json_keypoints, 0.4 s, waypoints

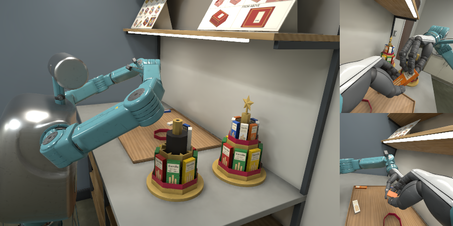R 505 59 316, -8 57 -82, 66 65 39, 14, tips 15 30 125, 21 57 126, 4 61 125. L 528 86 277, -58 -58 -57, -71 71 -1, 23, tips 15 -27 124, 21 -64 126, 4 -66 125. Base. Camera 109 -1008 568, 42 85 -32, 90 -44 3
{"right": {"points": [515.1, -8.9, 414.7, 494.2, 48.2, 309.7, 516.7, 70.5, 323.0], "thumb": [15.3, 29.8, 124.5], "index": [21.3, 57.4, 125.5], "middle": [3.8, 61.0, 125.0]}, "left": {"points": [597.4, 155.7, 345.9, 513.1, 100.9, 277.1, 543.4, 70.6, 277.4], "thumb": [15.4, -27.1, 124.2], "index": [20.8, -64.1, 125.6], "middle": [4.1, -65.6, 124.8]}, "base": [0.0, 0.0, 0.000]}

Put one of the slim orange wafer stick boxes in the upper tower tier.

{"right": {"points": [514.6, -8.6, 414.6, 498.4, 53.1, 312.4, 511.6, 66.1, 320.1], "thumb": [16.3, 40.5, 122.0], "index": [20.5, 51.0, 123.3], "middle": [3.8, 56.4, 124.0]}, "left": {"points": [597.5, 155.8, 346.2, 518.3, 95.9, 277.2, 538.4, 75.9, 277.4], "thumb": [16.1, -38.4, 121.6], "index": [20.9, -55.8, 123.7], "middle": [4.1, -63.2, 124.0]}, "base": [-3.2, 47.7, -0.083]}
